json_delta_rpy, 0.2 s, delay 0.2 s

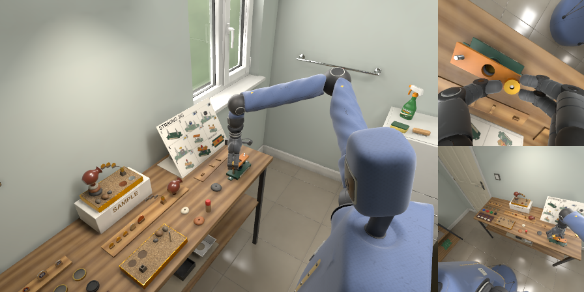R 682 -473 76, 0 0 -100, -42 91 0, 29, tips 0 -27 159, 15 25 160, -15 25 160. Base. Camera 120 515 995, 45 -68 -58, -83 -55 0

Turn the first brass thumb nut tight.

{"arm": {"position": {"x": 0.2, "y": 1.2, "z": -0.1}, "rotation": {"roll": 0.3, "pitch": 0.1, "yaw": 21.0}}}
